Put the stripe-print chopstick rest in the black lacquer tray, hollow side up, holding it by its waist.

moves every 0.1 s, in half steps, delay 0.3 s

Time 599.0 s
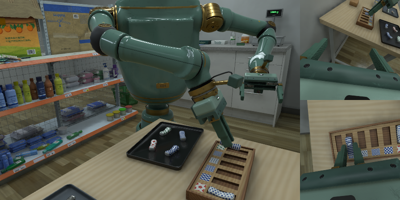C518 R543568370542588479455500411017e462504422 L591559431469540414406500534110e639503535

R425492556497504490500
R419498560495504490500
R420506562495504490500
R423516560497504490500
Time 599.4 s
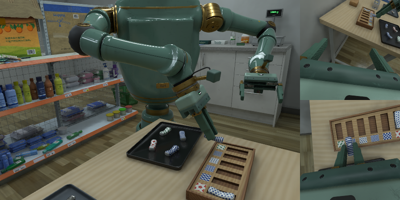C518 R532566377545586475453499412017e447503420 L591559431468540414406500534110e639503535

R433524553497502490500
R444534544497502494500
R461538530500502496500
R477540516
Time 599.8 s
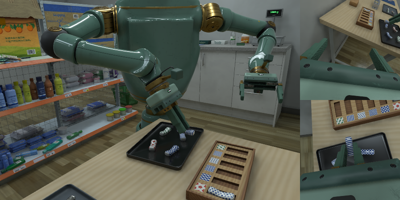C518 R516568390550581471450500414017e424506423 L591559431468540414406500534110e639503535

R491534507
R498526502
R500516502
R500510500
